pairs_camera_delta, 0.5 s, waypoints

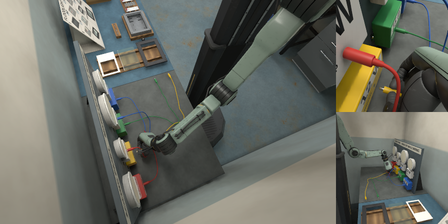R -148 209 891, -36 71 60, -33 -70 63, 0, tips 22 42 129, 25 66 131, 8 55 75, -13 52 67. Base. Camera 946, 7 -37 -92

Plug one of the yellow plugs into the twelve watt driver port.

position x=-8 y=+1 z=-3 rotation rx=+0.1 ry=+0.1 rz=+0.2 thumb thumb_x=+2 thumb_y=+9 thumb_z=-4 index index_x=+2 index_y=-9 index_z=-5 middle middle_x=+0 middle_y=-1 middle_z=+1 ring ring_x=+0 ring_y=-2 ring_z=+1 | base forward=+0 left=+0 turn_left=+0.0
